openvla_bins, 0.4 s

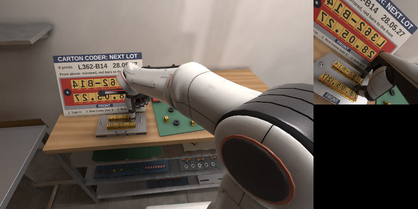R -104 44 753, 2 80 61, -9 -60 79, 21, tips 35 28 177, 30 78 177, 9 62 105, -14 57 94, -31 56 87. Base. Camera 593, 0 -73 -68

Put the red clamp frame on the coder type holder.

128 116 117 128 128 128 33 124 131 128 129 129 128 128 128 128 128 128 128 128 128 128 128 128 128
